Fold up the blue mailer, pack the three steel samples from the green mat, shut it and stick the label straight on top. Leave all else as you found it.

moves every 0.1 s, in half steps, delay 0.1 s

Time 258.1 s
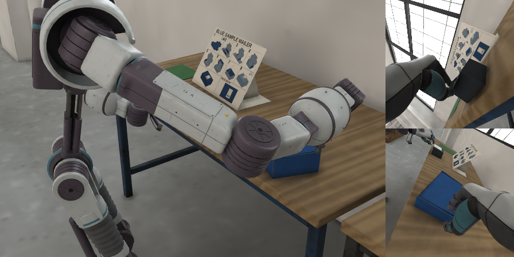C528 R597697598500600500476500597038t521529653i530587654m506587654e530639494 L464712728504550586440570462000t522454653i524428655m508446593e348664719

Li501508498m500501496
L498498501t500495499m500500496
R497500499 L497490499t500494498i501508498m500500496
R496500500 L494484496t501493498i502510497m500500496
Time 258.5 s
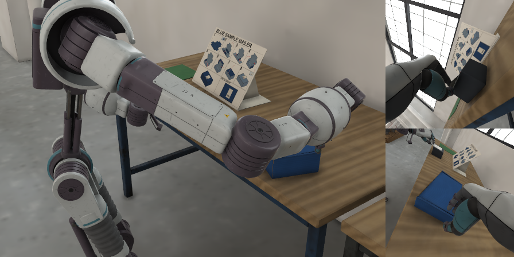C528 R597697598500600500476500597038t521529653i530587654m506587654e530639494 L464712729504550586440571462000t522452652i524430655m508446589e348664719

R496500500 L493476494t501492497i502511496m500500496
L490470491t500491497i502511496m500500496
L493464488t500497499i501504498m500500496
L495460483t500499500i500502499m500500496
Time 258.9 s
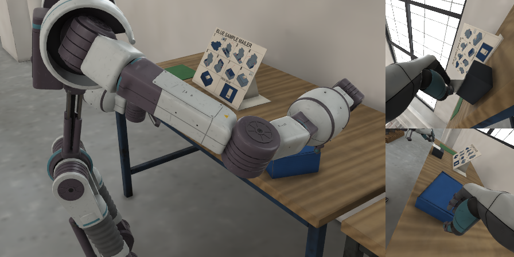C528 R596697598500600500476500597038t521529653i530587654m506587654e530639494 L462707727504550586440570461000t522449651i525434654m509446583e347662720

L497456473m500500497e483508481
L497452464t500499500m500499497e478518468
L497446458t500498499e485520470
L502442454t501496499i501504499m500499499e486528463
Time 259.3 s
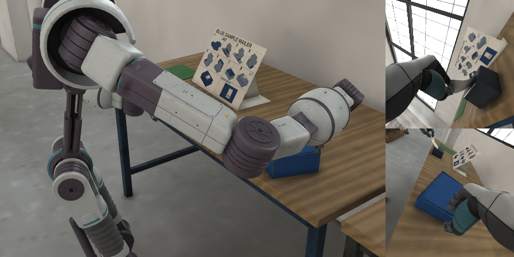C528 R597697598500600500476500597038t521529653i530587654m506587654e530639494 L462697721504551586440570461000t522450652i525433653m509445579e344663717

L509444450t501495498i501505498e489544444
L519450448502502499500t501493498i501507498e503550446
L541460445502504499500t501492497i501508497e532558458
L562476442500506500500t501491497i501510497e555568461
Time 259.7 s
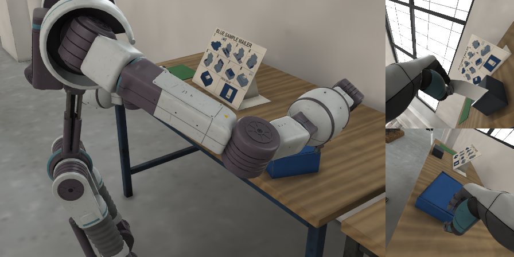C528 R596697598500600500476500597038t521529653i530587654m506587654e530639494 L465686710504550586440570462000t522450651i525433654m509445579e343671707

L579486442500508500500t502490496i502511496e571572458
L586496441500510500500t502489496e577570456
L592496440500512500500e583566455
L591498439500512500500e586560456
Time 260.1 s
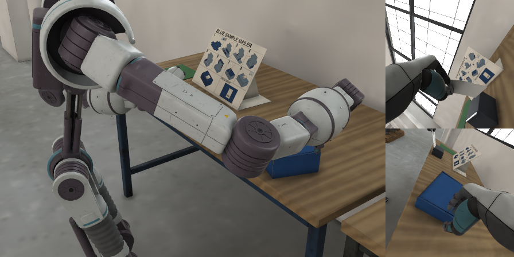C528 R597697598500600500476500597038t521529653i530587654m506587654e530639494 L482683698509550586438570465000t522449651i525434654m509445579e357685698

L591496439499510498500e587552455
L592496440499510498500e587546455
L592496440500512500500e588540457
L591500439498512501500e586534458
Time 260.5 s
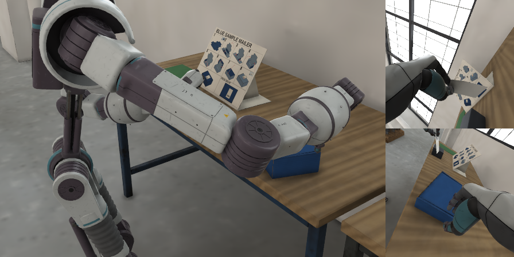C528 R597696598500600500476500597038t521529653i530587654m506587654e530639494 L501681685515550585436571470000t522449651i525434654m509445579e376697688

L592498440498510501500e586530458
L592496440500510500500e586524456
L589502439500510500500e581520456
L591502439499510498500e584516457
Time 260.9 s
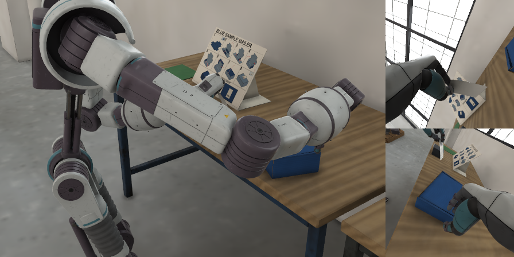C528 R596697598500600500476500597038t521529653i530587654m506587654e530639494 L520681672520550584434570474000t522449651i525434654m509445579e395704678

L592502440497510499500e584510457
L592506440498510501500e585504461
L592504440500508500500e593498473
L592504440500508500500e589494470
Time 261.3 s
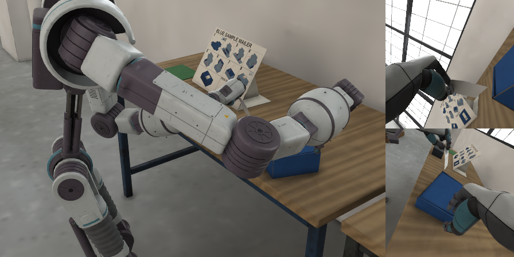C528 R597697598500600500476500597038t521529653i530587654m506587654e530639494 L540680659525550583433571478000t522449651i525434654m509445579e413707668

L592508440498508501500e583494460
L591506439e580490452
L591508439498506501500
L592508440497508499500
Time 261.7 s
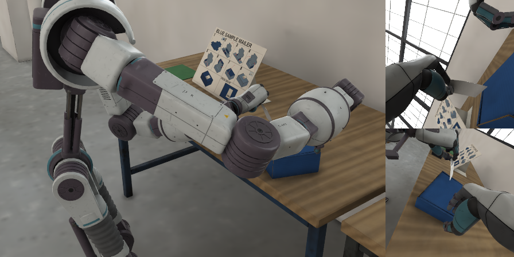C528 R597697598500600500476500597038t521529653i530587654m506587654e530639494 L559681647528550582432571480000t522449651i525434654m509445579e432705660

L592510440
L585508444500506500500
L556504463
hold
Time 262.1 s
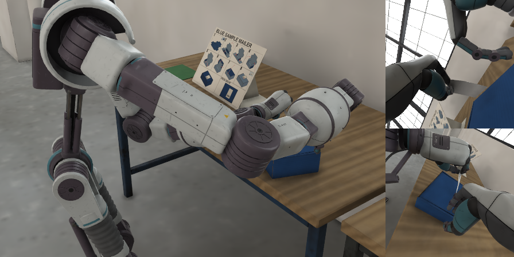C528 R597697598500600500476500597038t521529653i530587654m506587654e530639494 L577682635531549581431571483000t522449651i525434654m509445579e447701649

hold
L497502503497502499500t502494498i501506498
Lt502498500i500502500
L500502500
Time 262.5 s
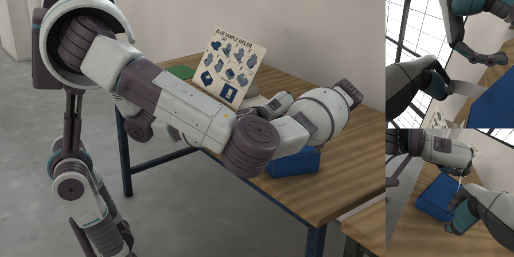C528 R596697598500600500476500597038t521529653i530587654m506587654e530639494 L578683634532550581431571483000t522450651i525434654m509445579e449701648

Li500502499
hold
R500498500 Lt501496499i500503499
hold
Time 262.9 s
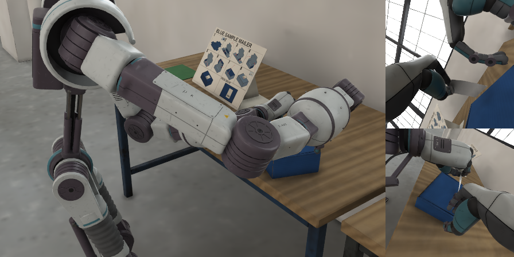C528 R597697598500600500476500597038t521529653i530587654m506587654e530639494 L578683634532550580431571483000t522450652i525433654m509444579e449701648

hold
hold
R499502507 L500516500504500485500e498500516
R498502516 L500530500509498470500
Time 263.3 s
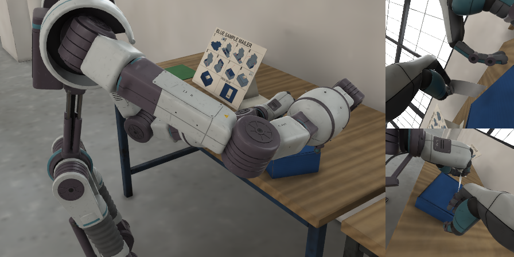C528 R597697598500600500476500597038t521529653i530587654m506587654e530639494 L578683634532550581432572483000t522450652i525433654m509445579e449701648

R496504521 L496536500508498468500t502495499i501505499
R496502521 L493530499508500473500t502494498i501506498
R495500519 L488524497504500485500t502492497i501508497
R495502519 L480522494t502494498i501506498
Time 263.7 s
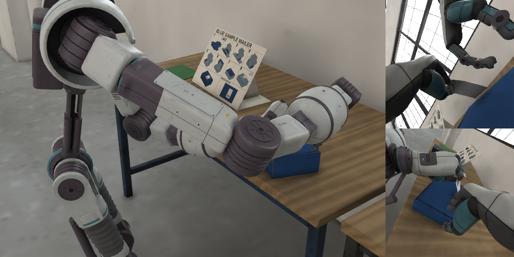C528 R596697603500600500476500597038t521529653i530587654m506587654e531640496 L578689634541537583449585487000t522450652i525434654m509444579e447701651

R496502521 L477516492499500507500t501496499i500503499
R496502521 L476518495496500517500
R496502521 L479518496495498519500
R497502519 L481520495494498522500i501504499
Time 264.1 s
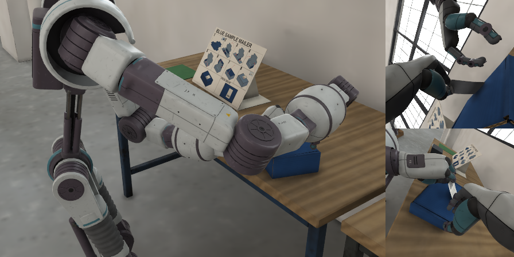C528 R595698607500600500476500597038t521529653i530587654m506587654e532640499 L573693633538541583443581486000t522450652i525433654m509444579e443703651

R497504519 L482522495494500522500
R497502519 L485524496493500525500
R496502521 L488524498493500525500e492504491
R496502521 L492524497493500525500t502494498i501505498
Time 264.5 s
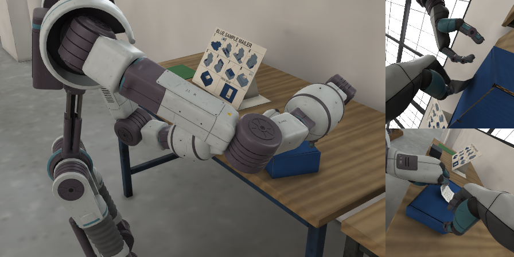C528 R594698611500600500476500597038t521529653i530587654m506587654e532641502 L569698632530550581431570482000t522450652i525434655m509444579e439704648

R496504521 L495530498493500525500t502495499
R497502519 L497528499494500522500i500504499
R498500512 L498516501496500515500
Re504494500 L499506498i500505498
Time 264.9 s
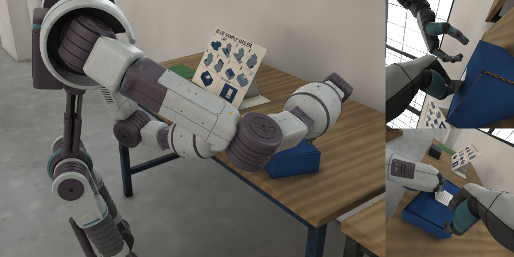C528 R594699615500600500476500597038t521529653i530587654m506587654e533642505 L568704631521558579420557480000t523450652i525433655m509445579e439705645

Li501506498
L500500500t502494498
hold
hold
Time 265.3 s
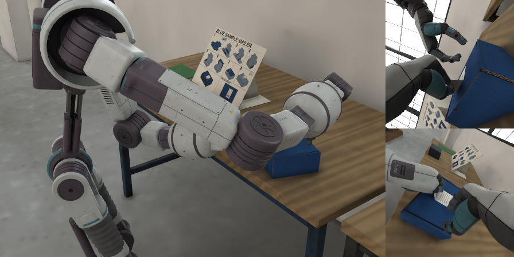C528 R594699615500600500476500597038t521529653i530587654m506587654e534641504 L568704631520558579419556480000t523450653i525433655m509444579e439705645

hold
R500498500
hold
hold
hold
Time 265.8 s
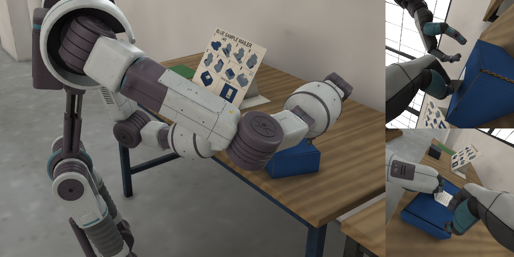C528 R594698615500600500476500597038t521529653i530587654m506587654e534641504 L568704631520558579419556480000t523450652i525433655m509444579e439705645

R490504526
R479508553
R472510567 L501500502
R475508563
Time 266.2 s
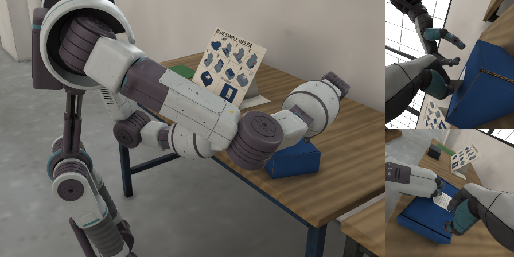C528 R591699621500600500476500597038t521529653i530587654m506587654e534642508 L568704631520558579419556480000t523450652i525433655m509444579e439705645

R476508561
R479512553
R483514540e502504525
R486516528
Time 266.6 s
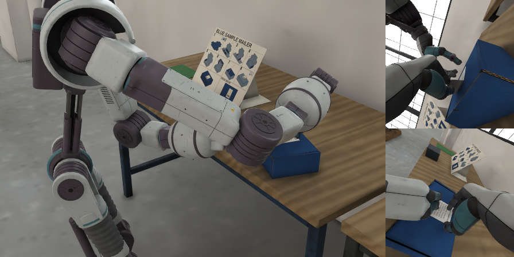C528 R586701633500600500476500597038t521529653i530587654m506587654e535645516 L568704632520558579419556480000t523450652i525433655m509444579e439705645

R491516515
R492522508
R495520504
R495518504
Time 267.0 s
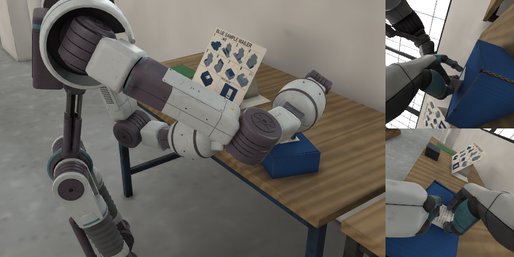C528 R584705637500600500476500597038t521529653i530587654m506587654e535646518 L568704632520558579419556480000t523450652i525434655m509444579e439705645

R495512504
R496512502t500500501 Lt501495498
Rm500501501
Rt501501501i500502501
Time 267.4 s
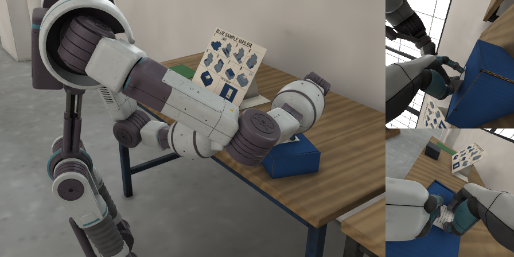C528 R584706638500600500476500597038t521528653i530586654m506587654e534646519 L567704632520558579419556480000t523450652i525434655m509444579e439704645

Rt501501500 Lt501496499i501504499
Rt501502500 L504498500t500499500i500501500
Rm500502501 Lt500501500i500499500
Ri500502500 L505496502
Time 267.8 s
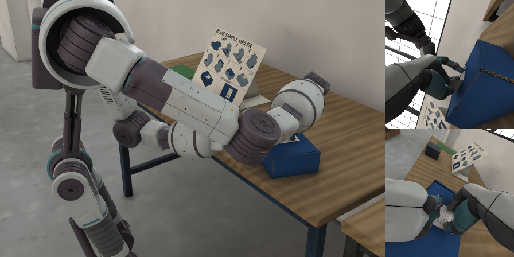C528 R584706638500600500476500597038t521528653i530586655m506586654e535646519 L567704631520558579419556480000t522451653i525434655m509444579e439705645

Rt502502500 L505496502i500499500
L507496501t500501500i499498500
L503496501t500503500i499497500
L490498498t500508500i499492500m500501503
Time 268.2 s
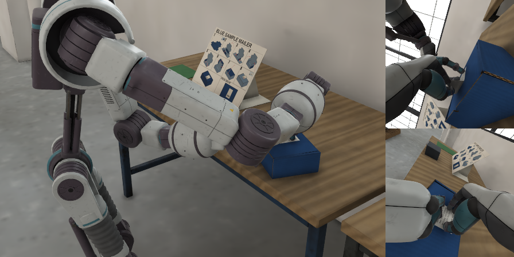C528 R584706638500600500476500597039t521528654i530587655m506587654e535646519 L568704632520558579419556480000t523452653i525432655m509444579e439704645

Rt502503500m500503501 L476498495t499510500m500500505
L468496492t497508500i499494500m500503507
Rt501503499m499503501 L465490494i499498500m500501508
L461482506496504500500t493507500i499496500m500499505e468508522
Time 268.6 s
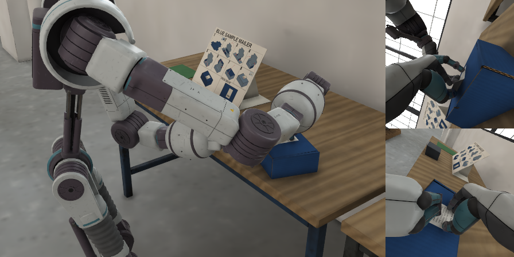C528 R583706638500600500476500597038t524529654i530588655m506587654e535646519 L564704631521559578419556480006t526461653i524425655m509446584e436705645

Rt497501499 L456472524489510500500t492511499i499493500m500498505
Rt496499500 L451458554484516503500t492514499i499490500m500500503
R499514498m500501500 L448448575477520503500t491516498i499489500m500500503
R489516494t499498501m500499500 L445442589475522502500t491516498i499489500e431498598
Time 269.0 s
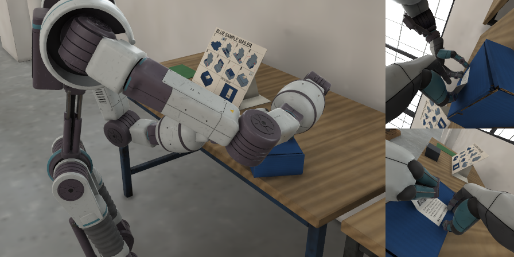C528 R583705638499600501476499597037t522531652i530588654m505589655e534647519 L556700636525564573418554481020t525472653i523417655m509445591e427707653

R476518491i499499500m501498499 L445440594475524502500t492512498i499493500e434488609
R471514489t500499500 L447440595476524504500t493508499e436480615
R467514488t500499500 L448440592473524503500t502495502e439470616
R465512489i501499501 L448444590473524503500t505491502e437460621
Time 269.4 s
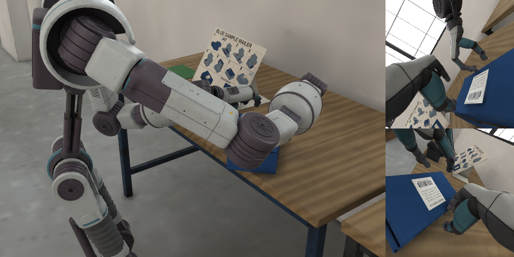C528 R580706637500600502476498597038t521529653i529587654m506588654e533648516 L545688653535576554414549486041t516487651i522407655m509445592e413705674

R466512491 L452446584475522502500t505491502e439452620
R467512490i502501501 L468466553486514502500e462466578
R465512489 L491486519t501498500e486486528
R467512488i501503501
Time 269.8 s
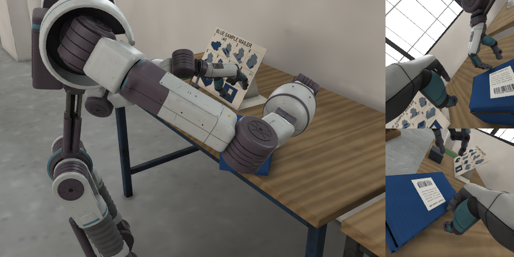C528 R573706636500600501476499597037t521529653i529585654m506588654e532648511 L536678669541584535412546491031t521478653i522407655m509445592e401697697

R468512488i501504501 L506500498500500500500
R467512488i501504501
R468512492t500502500i501500501m500499500 L499502503
R488512498i500499500m499500500
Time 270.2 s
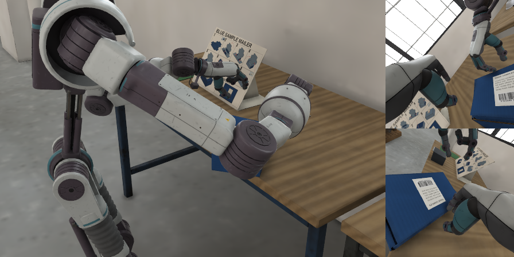C528 R567706634500600501476499597038t521529653i530586655m506588654e530649507 L536678668540585535412546492031t521477653i522407655m509445592e401696697

R512512503t501508499i500496499m500498500
R528512505t501515497i500492498m500495499
R535510505t501515496i499491498
R534502507t501516495i499489497m500493498
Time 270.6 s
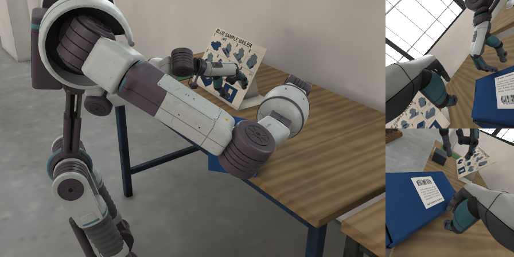C528 R568707634500600501476499597025t522537652i530581653m506585654e530649508 L536678669541584535412546492031t521477653i522407655m509445592e401697697

R532498508t501509498i500493499m500495499
R527500508t499489504i500506503m500500502e512490519
R527502508t498489505i500505503m500499502
R531502506t499493503i500502502m500497501
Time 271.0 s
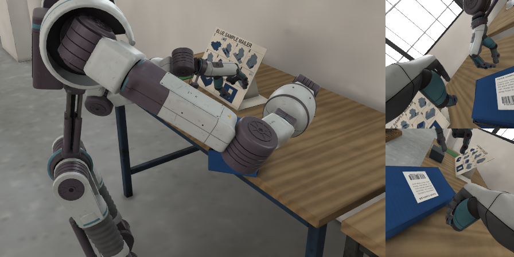C528 R575707636500600500476500597008t523548650i530573653m506579653e532648513 L536678669541584535412546492031t521477653i522407655m509445592e401697697

R534502507t500502501i500496500m500495500
R532500508m500495500
R529502507t500504500i500496500m500495500
R529502507t500504500i500497500m500495500
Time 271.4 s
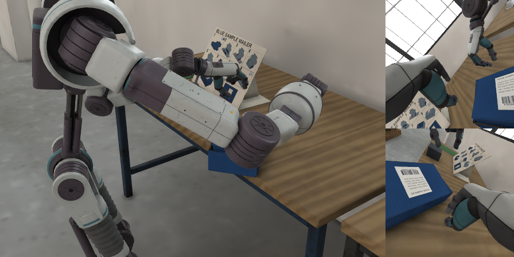C528 R581707637500600500476500597012t522542653i529574654m506575654e534647517 L536678669541584535412546492031t521477653i522407655m509445592e401697697

R527498508t500506498i500497499m500499499
R517478504t499500500i500499500m500499500
R507456497499502498500t500498500i500501500
R498442481499508498500t500492501i500507501m500505501
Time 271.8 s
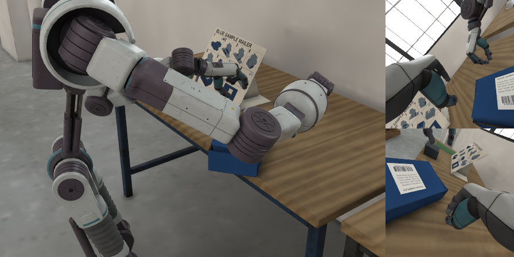C528 R587705639499600500476500597003t522547652i529570654m506572654e535646521 L536678669540585535412546491031t521477653i522407655m509445592e401697697

R494444461500514500500t500484501i500515501m500515501e500474445
R492448436501520502500t500480501i500519501m500518500
R492448416501526502500t500484500i500515500m500515500
R490452406500530500500
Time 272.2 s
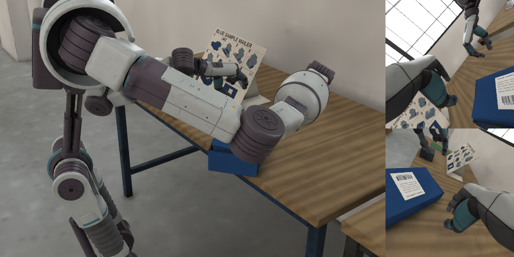C528 R586693631500600500485500599033t521531654i529585655m506585655e535641510 L536678669541584535412546492031t521477653i522407655m509445592e401697697

R488450403500532500500
R488450403501534502500
R491450404501532502500e462462399
R491450404498532501500
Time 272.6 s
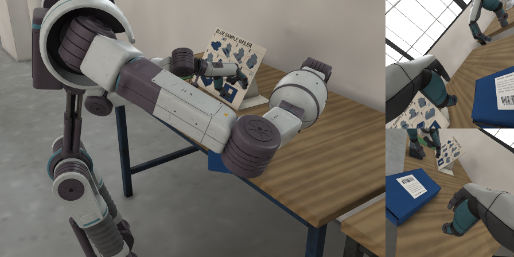C528 R584682611501600500508500600049t521523653i529593655m506593655e528636488 L536678669541585535412546492031t521477653i522407655m509445592e401697697

R491452410498530501500
R492470442501518502500
R498490479501506502500
hold
